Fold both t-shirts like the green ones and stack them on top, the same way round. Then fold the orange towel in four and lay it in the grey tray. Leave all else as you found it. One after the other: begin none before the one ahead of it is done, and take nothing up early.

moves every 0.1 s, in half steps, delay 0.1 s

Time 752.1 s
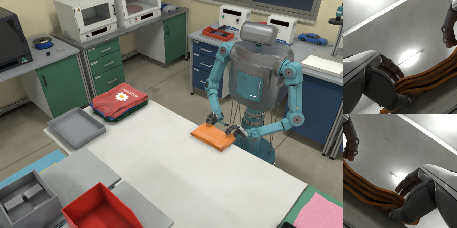C537 R551794611449514415493401488038t515520625i521573625m504573625e568786722 L578794585414514451513599507038t515480624i521427625m504427625e688783610

R500504500505500497500t500505499i500496500m500495500 L500504500503500496500i500505500m500505500
Rt500505499i500496500m500495500 L500504498503500494500t500497500i500505500m500505500
R500502500502500498500t500505500i500496500m500495500 L500502498t500497500i500505500m500505500
R500502500505500497500i500496500m500495500 L500502500503500496500t500496500i500505500m500505500
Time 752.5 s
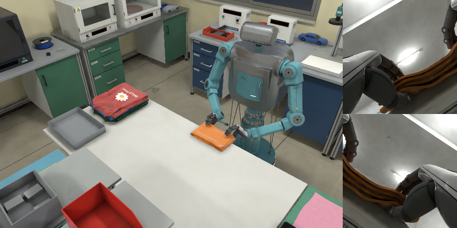C537 R551795612450517415492401485027t515526624i521568625m504567625e568786723 L577795585414517452515599508029t515476624i521432625m504433625e688783611

R500504500505500497500t500503500i500496500m500495500 L500504500503500494500t500496500i500505500m500505500
R500504500504500499500t500505500i500495500m500495500 L502504500t500496500i500505500m500505500
R500502500504500499500t500505500i500495500m500495500 L502504500503500496500t500496500i500505500m500505500
R500502500505500497500i500495500m500495500 L500504502503500496500t500496500i500505500m500505500
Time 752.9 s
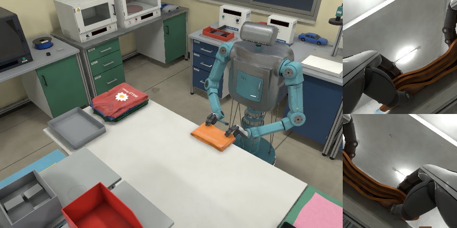C537 R551796611451520416490402482018t515529624i521563625m504562625e568786724 L577796585415520452518598509019t515472624i521438625m504438625e689783611

R500502500505500497500t500505500i500495500m500495500 L500502500503500496500t500496500i500505500m500505500
Rt500506500i500495500m500494500 L500500500503500496500t500495500i500506500m500506500
R500498500t500507500i500494500m500494500 Lt500495500i500506500m500506500
Rt500508499i500493499m500493499 L500498500t500494499i500507499m500507499
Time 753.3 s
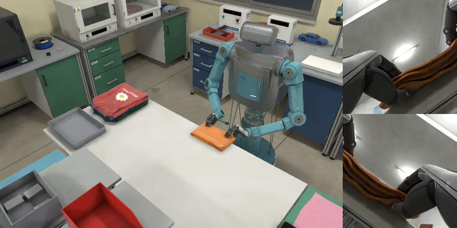C537 R551796612451524416488403480011t515532625i521559626m504557626e569786725 L577796585415524452521597512012t516470625i521443626m504443626e690783611

Rt500504499i500492499m500492499 Lt500497500i500508499m500508499
Ri500491498m500494498 Lt500497499i500508498m500508498
Rt501515496i500492497m500495497 Lt500489498m500505498
R500500500t502529491i499486494m500492495 Lt502474492i498514494m501509495
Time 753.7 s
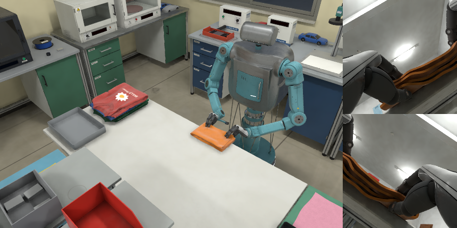C537 R551796612451524416488403480008t515530626i521555626m504553627e569786725 L577796585415524452521597512009t515472626i522447626m504448627e691783611

Rt504540483i498479490m501488493 Lt503463485i497521489m501512492
Rt505540481i498477488m501486492 Lt504460483i497524488m501514492
Ri498476488 Lt504462483
hold
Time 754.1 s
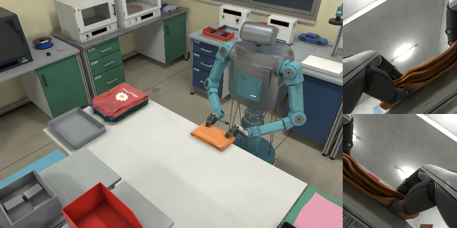C537 R551796612451524416488403480004t515535626i521555626m505554626e569786725 L577796585415524452521597512005t515468625i521448626m504447627e690783611

Lt504462483i497524488m501515492
R500498500502500498500 L500498500500500498500
R498486500505500495500 L498486498503498494500
R496472497507500493500 L497472495507498493500
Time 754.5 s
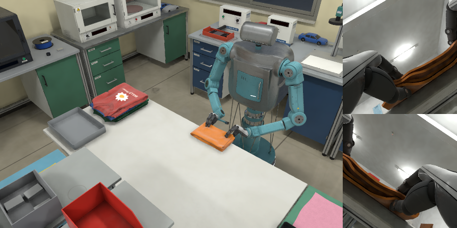C537 R551796611451525416487403478004t515535625i520555626m504554626e569786725 L577796585416525452522597512005t517468625i521449626m509447627e691783611

R495462495509500491500 L495460495509500491500i497524488
R493456493512502490500 L493456493512500490500
R489452492512502488500 L489452490512500486500
R487450492512500486500 L485450490514500486500e494518550
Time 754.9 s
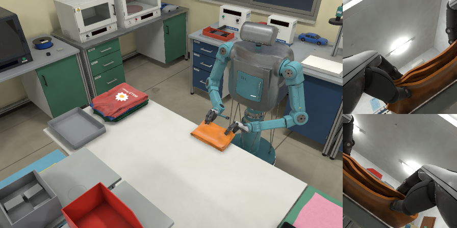C537 R550788610453535419480406471004t515535625i520555626m504554626e571786728 L576788584418535454529594520005t517468625i521449626m509448627e694783613

R485452490512500486500 L485452490512500488500e483518554
R485454490512500488500 L487454490510500489500e484506512
R484456487510500487500 L486452488512500490500t503461482e488486447
R480450485512500486500 L480450485514500486500e485470404
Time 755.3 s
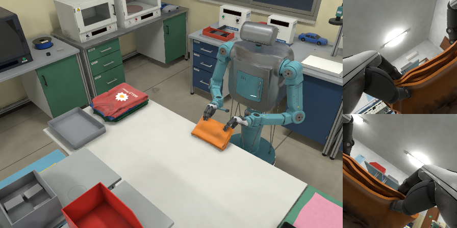C537 R547778608457546423471412463004t515535625i520555626m504553626e575788727 L573778581422545458536589528005t516469626i521449626m509448627e691786620

R476444484514500486500 L474446484515500482500
R474442486514500488500 L472446487513502484500
R469440489512500490500 L469444491510502487500
R465440492510500489500 L465442492510500489500
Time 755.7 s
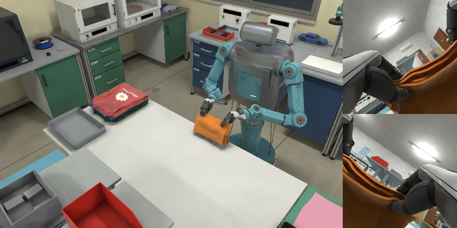C537 R542766605462557427463418455004t515535625i520555626m504553626e564784721 L568766578427557463546581536005t516469626i521450626m509448627e686779601

R461442494510500489500 L462440496509500491500
R460442498510500489500 L460440500509500491500
R459442502509500491500 L460442500509500491500e433462463
R461444504508500491500 L461444502509500491500
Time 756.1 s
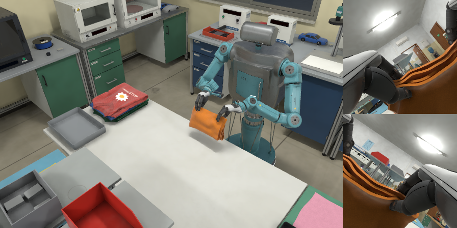C537 R534754604466565432458425450004t515535626i520555626m504553626e551777714 L560754578431564467551575542005t516469626i521450626m509448626e673773592

R461448504508500491500 L463448504508500491500
R463450506507500493500e453458488 L462452508505502493500i497523488
R462452508505500495500e457458493 L462452510505502495500
R464456512505500495500 L464456510505500495500
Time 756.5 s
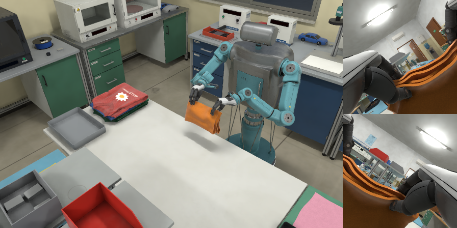C537 R525743606470570435454430446004t514535626i520555626m504553626e541768711 L552744579435570471555570545005t516469626i521450626m509448626e659765587

R465460515505500495500 L466460513505500495500
R467464515505500495500 L467464515505500497500
R470468513 L471466514505500497500
R474472512503500496500t505539481 L473472514505500497500
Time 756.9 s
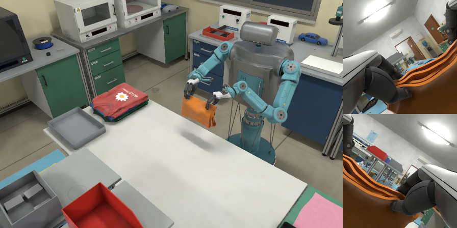C537 R518735608473573438451433443004t514535626i520555626m504553626e534761711 L544735582437573473557567548005t516469626i521450626m509448626e647759587

R478476511503500496500 L478476511503500496500e471470493
R487486506502500498500 L489486506e487476490
L498496502e499490494
hold
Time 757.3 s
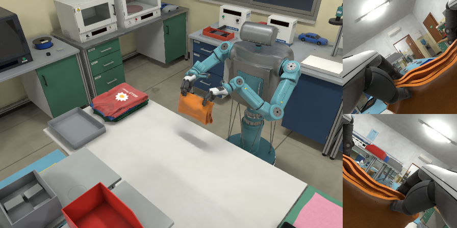C537 R514731610474575439450435442004t514535626i520555626m504553626e531757711 L541731584439575475559565549005t516469626i521450625m509448626e641754586

hold
R500500500
hold
hold
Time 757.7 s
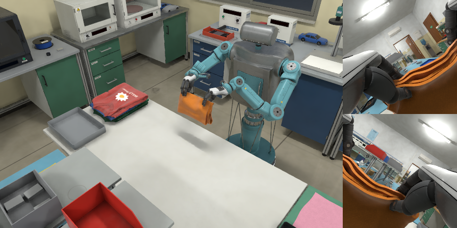C537 R515731610474575439450435442004t514535626i520555626m504553626e531757711 L541731584438575475559565549005t516469626i521450625m509448626e641754586

hold
hold
hold
hold
B501496500
